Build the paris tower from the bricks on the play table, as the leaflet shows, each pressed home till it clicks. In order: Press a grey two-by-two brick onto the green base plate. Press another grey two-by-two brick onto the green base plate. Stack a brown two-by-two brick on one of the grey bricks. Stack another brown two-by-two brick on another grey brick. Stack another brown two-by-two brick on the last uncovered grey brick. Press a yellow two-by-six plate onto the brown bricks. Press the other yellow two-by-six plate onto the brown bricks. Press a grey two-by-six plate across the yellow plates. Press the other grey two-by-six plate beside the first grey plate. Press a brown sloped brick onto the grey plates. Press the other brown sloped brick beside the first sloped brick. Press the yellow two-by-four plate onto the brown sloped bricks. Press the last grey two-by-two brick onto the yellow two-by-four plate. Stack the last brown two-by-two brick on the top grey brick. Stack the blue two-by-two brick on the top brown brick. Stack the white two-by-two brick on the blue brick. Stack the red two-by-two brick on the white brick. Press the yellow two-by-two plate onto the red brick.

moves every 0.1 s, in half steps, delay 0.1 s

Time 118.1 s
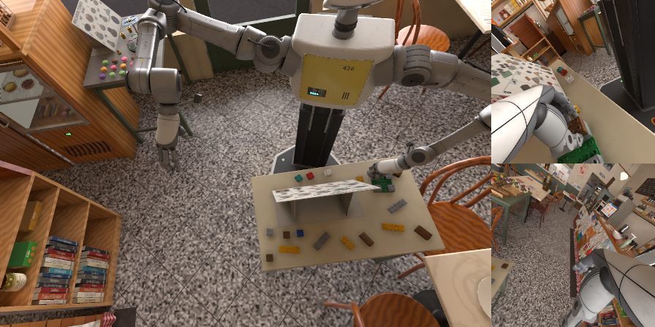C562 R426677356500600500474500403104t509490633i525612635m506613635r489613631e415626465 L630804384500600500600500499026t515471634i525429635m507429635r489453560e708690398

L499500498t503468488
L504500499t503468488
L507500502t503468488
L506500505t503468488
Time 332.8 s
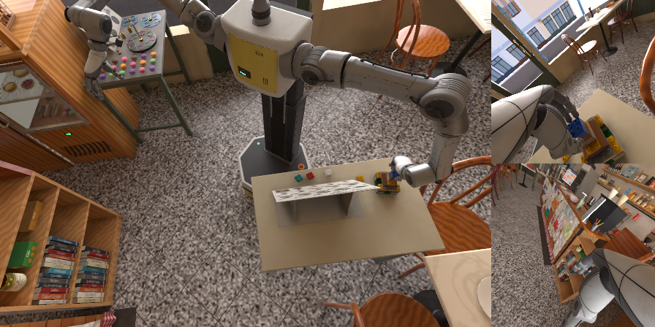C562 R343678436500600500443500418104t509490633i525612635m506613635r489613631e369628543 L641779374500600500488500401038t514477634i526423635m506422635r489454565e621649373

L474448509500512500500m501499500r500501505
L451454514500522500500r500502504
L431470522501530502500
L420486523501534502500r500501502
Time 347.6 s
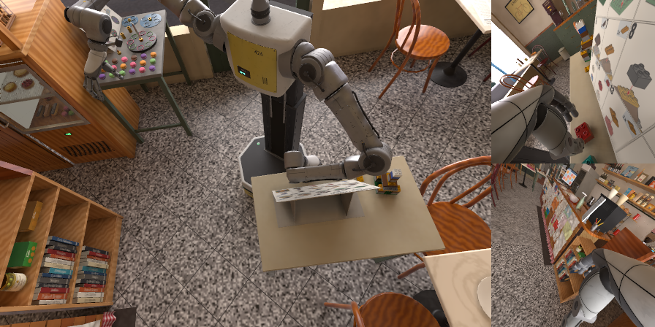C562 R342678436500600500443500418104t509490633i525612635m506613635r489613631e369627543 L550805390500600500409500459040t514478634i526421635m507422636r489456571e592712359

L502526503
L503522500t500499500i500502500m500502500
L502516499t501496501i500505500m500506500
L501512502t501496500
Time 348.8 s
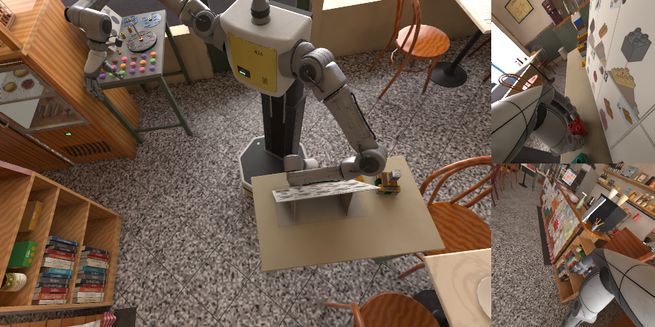C562 R342678436500600500443500418104t509490633i525612635m506613635r489613631e369627543 L550811390500600500409500459026t515472634i526430635m507430635r489456569e590715361

L501490502t503467488i498517495m499518493r500500497
L501472502t503467488r500500497
L501454502500494500500t503467488r500500497
L501440502500486500500t503467487r500499497
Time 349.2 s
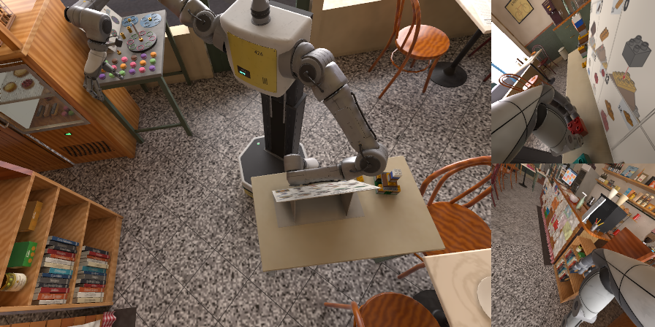C562 R342678436500600500443500418104t509490633i525612635m506613635r489613631e369627543 L550807390500600500409500459026t515472634i526430635m507430636r489456565e592712360

L503436500500476500500t503466487r500499497
L503436500500468500500t503466487r500499497
L501438502500464500500t503467487
L501438502501462502500t503467487r500499498
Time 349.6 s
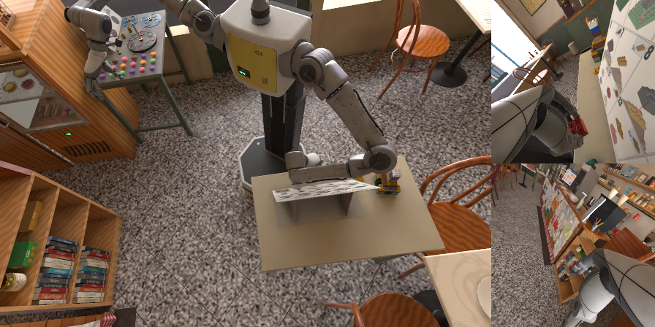C562 R342678436500600500443500418104t509490633i525612635m506613635r489613631e369627543 L550794390500600500418500442025t515472634i526430636m507430636r489455562e598703359

L501436502501462502500t503467487
L503436500500462500500t503467488r500499499
L506438501500462500500t503467488
L510438500501462502500t503467488
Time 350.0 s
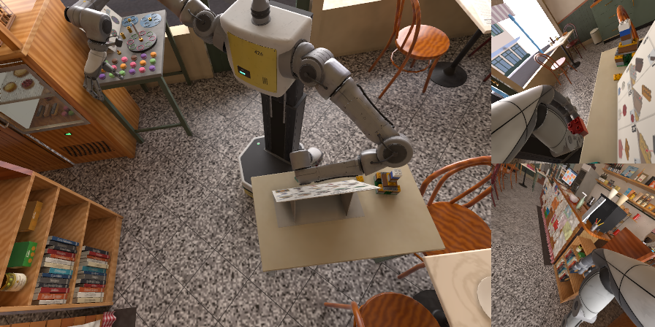C562 R342678436500600500443500418104t509490633i525612635m506613635r489613631e369627543 L550780390500600500438500422026t515472634i526430636m507430636r489454560e605692359

L516440498501462502500t503467487
L525444496500462500500t503467487
L535450496500462500500t503467488
L544456495501462502500t503467488i497517494
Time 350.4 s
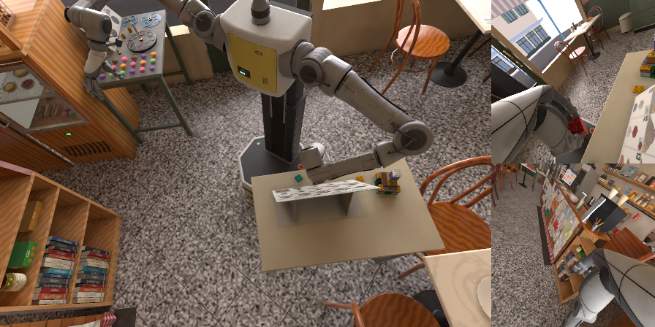C562 R342678436500600500443500418104t509490633i525612635m506613635r489613631e369627543 L554767389501600499462500407025t515472634i526430636m507430636r489454560e614673363

L552466493501462502500t503467488
L558476491501462502500t503467488
L561484492501462502500t503467488
L563490490500462500500t503467488
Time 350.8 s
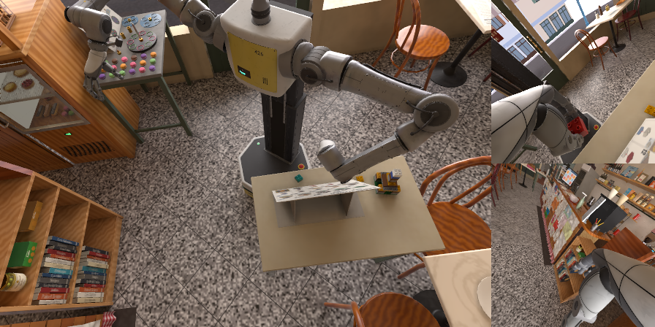C562 R342678436500600500443500418104t509490633i525612635m506613635r489613631e369627543 L565761387500600501490501401025t515472634i526430635m507430636r489454560e618650369

L563494490498462501500t503467488
L564496489498464501500t503467488
L566498491498464501500t503467488
L566498491500462500500t502467488
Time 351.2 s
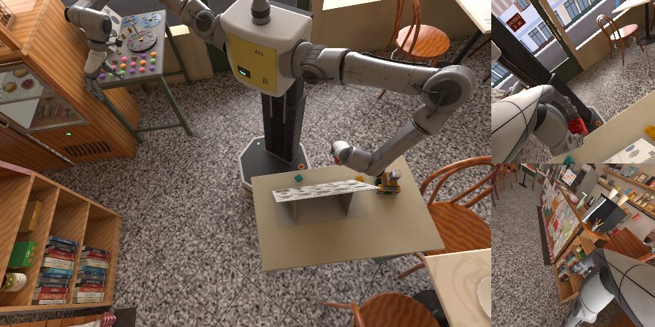C562 R342678436500600500443500418104t509490633i525612635m506613635r489613631e369627543 L578760385500600501518501402025t515472634i526430635m507430636r489454560e616634372

L566496491500462500500t502467488
L564496492498464501500t502467488
L564498492497464500500t502467488
L566498491497462500500t502467488
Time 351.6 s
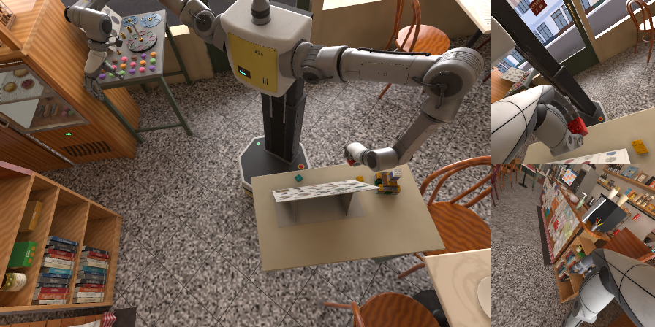C562 R342678436500600500443500418104t509490633i525612635m506613635r489613631e369627543 L592759382500600501544501410025t515472634i526430635m507430636r489454560e613627373

L564496492498462501500t502467488
L564496492497464500500t502467488
L562496493499464498500t502467488
L561496492499462498500t502467488
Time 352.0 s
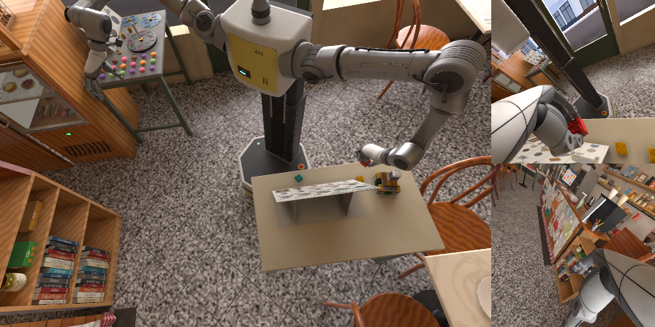C562 R342678436500600500443500418104t509490633i525612635m506613635r489613631e369627543 L606758380500600500568500426025t515472634i526430635m507430636r489454560e614625374

L561498492500462500500t502467488
L562498493500464500500t502467488
L562498493499464498500t502467488
L561496492497464500500t502467488
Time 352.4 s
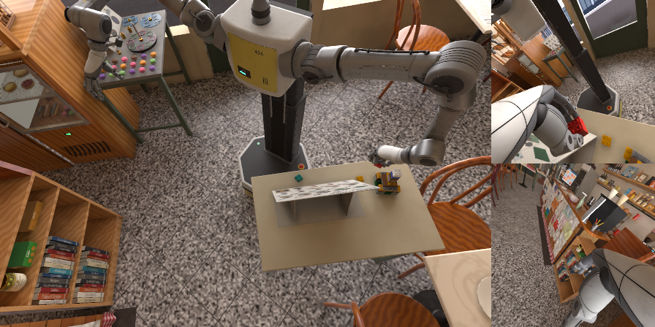C562 R342678436500600500443500418104t509490633i525612635m506613635r489613631e369627543 L619758377500600501586501448025t515472634i526430635m507430636r489454560e616628375

L561498492497464500500t502467488
L561500492499464498500t502467488
L558504494499464498500t502467488
L551508494500468500500t502467488
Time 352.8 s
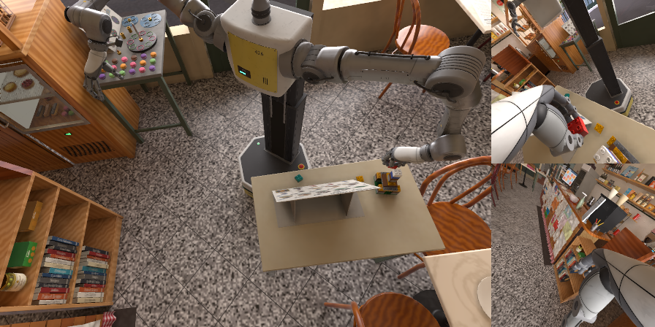C562 R342678436500600500443500418104t509490633i525612635m506613635r489613631e369627543 L632758375500600500597500474025t515472634i526430635m507430636r489454560e618633376

L539516496500478500500t502467488
L527526500499486498500t502467488
L516528501499492498500t502467488
L506522501t501467488
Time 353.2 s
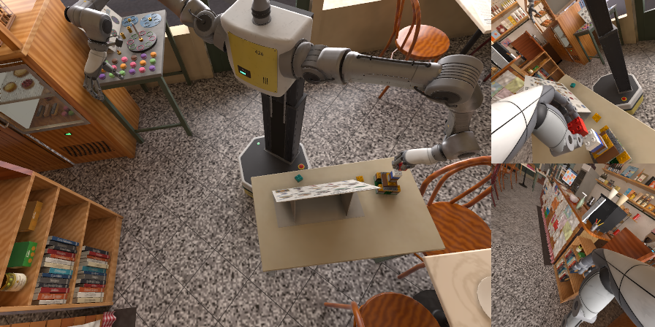C562 R343678436500600500443500418104t509490633i525612635m506613635r489613631e369627543 L640762374499600500599501489025t515472634i526430635m507430636r489454560e622640377

L500510503t501467488
Lt501467488
L500498503t501467488
Lt501467488
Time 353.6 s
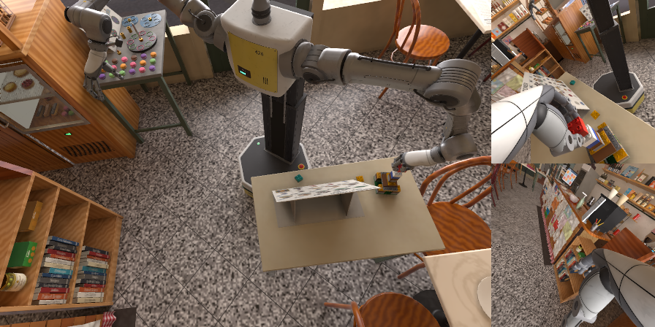C562 R342678436500600500443500418104t509490633i525612635m506613635r489613631e369627543 L641764374500600500599500490025t515472634i526430635m507430636r489454560e622642377

Lt501467488
Lt501467488
Lt501467488
Lt501467488
L498498504t501467488
Lt501467488
Lt501467488
Lt501467488
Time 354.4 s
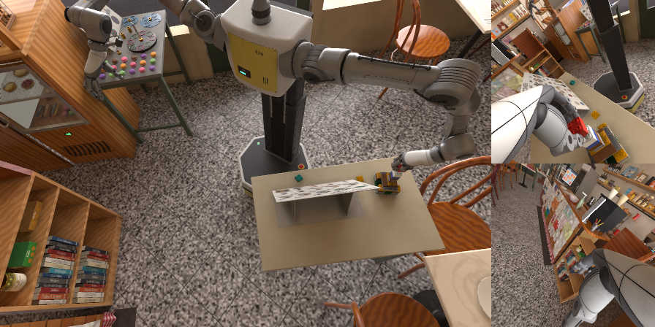C562 R342678436500600500443500418104t509490633i525612635m506613635r489613631e369627543 L640764374500600500599500490025t515472634i526430635m507430636r489454560e622641377

L501500502t501467488
L501510502t501467488
L501520502t501467488
L501522502t501467488
L501518502t501467488
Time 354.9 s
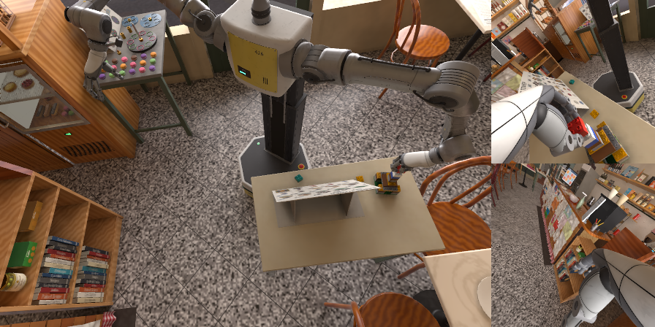C562 R342678436500600500443500418104t509490633i525612635m506613635r489613631e369627543 L640768374500600500599500490025t515472634i526430635m507430636r489454560e623645377

L501512502t501467488
L500508503t501467488
L500506503t500467488
Lt500467488
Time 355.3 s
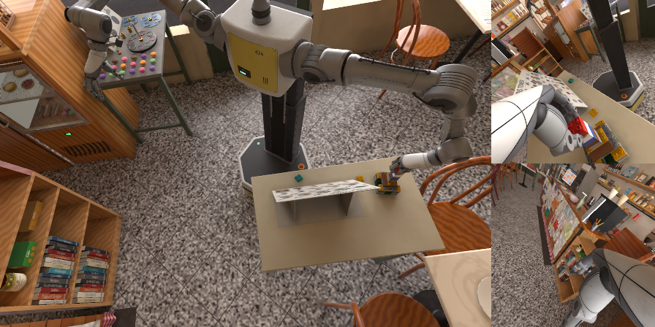C562 R342678436500600500443500418104t509490633i525612635m506613635r489613631e369627543 L641770373500600500599500490025t515472634i526430635m507430636r489454560e624647377

L498500501t500467488
L497500502t500467488
L498500501t500467488
L502500499t500467487
